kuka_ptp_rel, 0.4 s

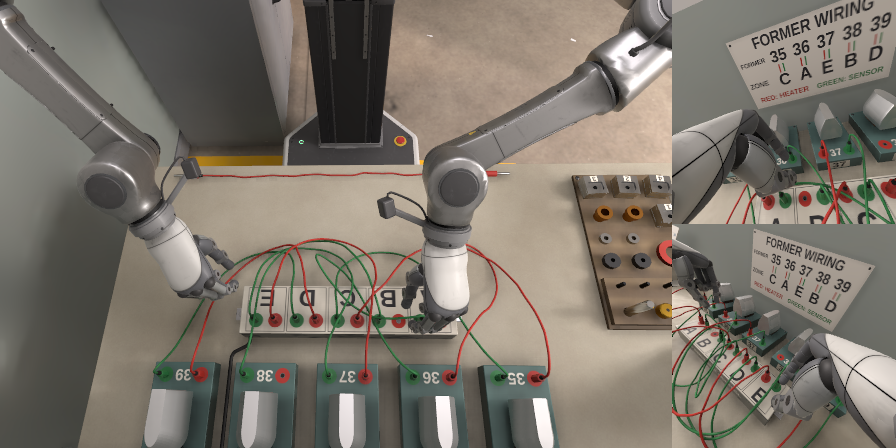R joints 88 61 -120 101 42 -10 90, 684 -197 169, -13 29 -95, 95 31 -3, 8, tips 16 33 134, 16 68 135, 7 47 81, -11 43 72. L joints 70 45 -90 98 28 -57 116, 746 100 165, 15 -28 -95, -96 -28 -6, 8, tips 16 -33 134, 17 -68 136, 7 -47 80, -11 -43 71. Torso joints 829. Base. Camera 888 8 844, -40 -4 -92, -1 100 -4

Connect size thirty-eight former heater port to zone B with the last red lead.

R: PTP_REL {A1 2.67, A2 6.00, A3 -0.68, A4 16.57, A5 -9.96, A6 -24.45, A7 4.06}
R: GRIP(8.4)
L: PTP_REL {A1 5.68, A2 5.62, A3 -7.02, A4 15.57, A5 2.36, A6 -14.88, A7 -3.56}
L: GRIP(7.6)
SET_torso({t1 -2.2})
